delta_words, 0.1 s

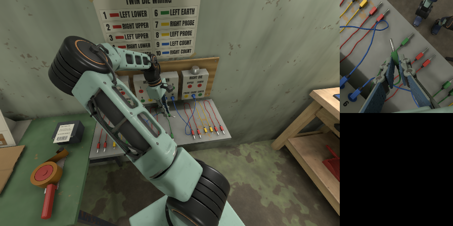R -21 593 541, 25 96 -12, -36 -2 -93, 12. Camera 749, 0 74 67, 100 0 0

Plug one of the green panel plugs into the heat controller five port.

R right 6 up 26 away 18 ccw 20 close 12
